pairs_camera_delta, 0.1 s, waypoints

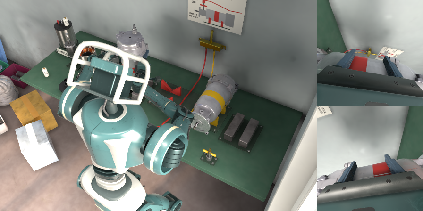R -59 -249 1699, 19 -73 66, 5 68 74, 82. L -158 -301 1752, 92 -32 23, -4 -67 -74, 82. Base. Camera 1328, -6 -66 -75

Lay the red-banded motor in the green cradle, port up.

R: position x=-14 y=-14 z=-13 rotation rx=+1.4 ry=-0.8 rz=+0.3 grip=-1 | L: position x=+11 y=-5 z=-20 rotation rx=+0.4 ry=+0.1 rz=+0.5 grip=+1 | base forward=+0 left=+0 turn_left=+0.0
